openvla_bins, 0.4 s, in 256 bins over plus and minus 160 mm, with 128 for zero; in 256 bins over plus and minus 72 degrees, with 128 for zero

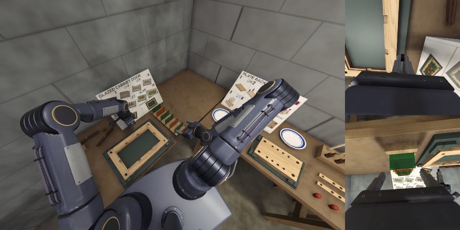R 71 80 783, -58 -13 80, -71 58 -41, 98. L -286 80 803, 0 58 81, -71 -58 41, 9. Base. Camera 768, 0 -58 -81

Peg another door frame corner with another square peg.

128 128 128 128 128 128 227 194 106 147 128 128 128 0 128 128 128
